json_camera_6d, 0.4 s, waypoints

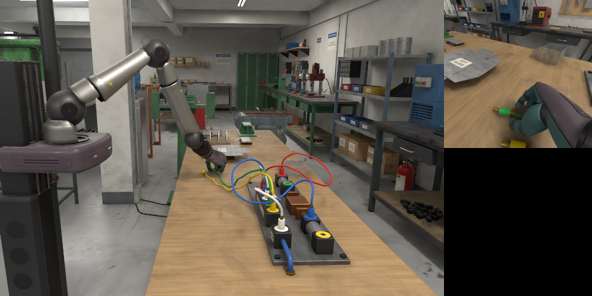R -32 94 1524, -14 70 70, 97 -4 24, 13, tips 15 26 125, 15 66 126, 6 42 73, -10 41 63, -21 39 59. Base. Camera 450, 1 -97 -22
{"arm": {"position": [-0.032, 0.094, 1.524], "rotation": [-0.197, -0.715, 0.671, 0.970, -0.042, 0.239], "gripper": 0.013, "thumb": [0.015, 0.026, 0.125], "index": [0.015, 0.066, 0.126], "middle": [0.006, 0.042, 0.073], "ring": [-0.010, 0.041, 0.063], "little": [-0.021, 0.039, 0.059]}, "base": [0.000, 0.000, 0.000]}

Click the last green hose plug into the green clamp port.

{"arm": {"position": [-0.031, 0.065, 1.518], "rotation": [-0.197, -0.715, 0.671, 0.970, -0.043, 0.239], "gripper": 0.010, "thumb": [0.015, 0.029, 0.125], "index": [0.016, 0.065, 0.126], "middle": [0.006, 0.043, 0.074], "ring": [-0.010, 0.041, 0.065], "little": [-0.021, 0.039, 0.059]}, "base": [0.000, 0.000, 0.000]}
